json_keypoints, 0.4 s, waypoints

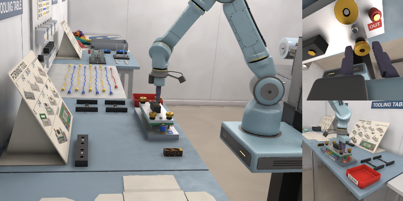R 457 -128 92, -1 0 -100, -14 -99 0, 35. Base. Camera 748 1255 480, -18 -94 -27, -98 17 7
{"arm": {"points": [458.1, -127.8, 211.6, 460.9, -100.6, 91.6, 453.2, -154.7, 91.6]}, "base": [0.0, 0.0, 0.000]}

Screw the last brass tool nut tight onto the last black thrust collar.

{"arm": {"points": [443.0, -132.3, 211.4, 423.7, -112.6, 91.4, 461.7, -151.8, 91.3]}, "base": [0.0, -0.2, 0.000]}
